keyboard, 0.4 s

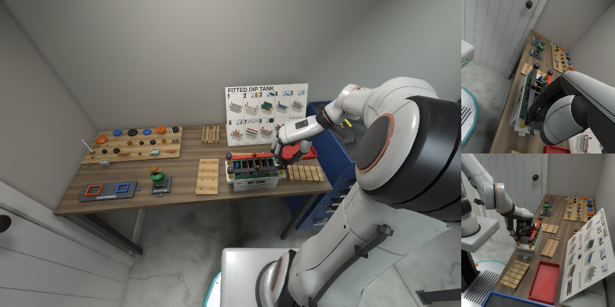R 216 544 445, 0 100 -3, -99 0 17, 14, tips 21 48 176, 34 85 178, 8 81 178, -14 60 79, -31 60 72. Base. Camera 710, 0 75 66, 100 0 0

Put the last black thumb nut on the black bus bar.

> d1 f12 x14
